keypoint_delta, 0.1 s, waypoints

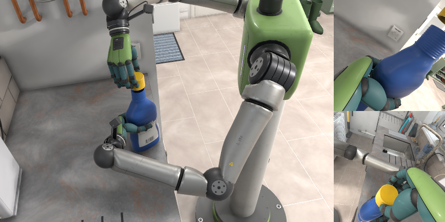R -123 547 748, 25 97 -2, -13 1 -99, 41, tips 15 20 124, 21 76 126, 3 76 125, -12 69 122, -27 86 110. L -123 732 750, 76 34 55, 59 0 -81, 54, tips 15 -11 124, 20 -81 125, 4 -80 125, -13 -80 121, -28 -79 109. Camera 1761, -4 68 73, 100 5 0

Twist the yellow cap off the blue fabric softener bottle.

R500500500498500485502500514t504537486i499475493m501486496r500500500l500501500 L500500499493500513508500490t501457487i500523496m500513497r500504499l500504500
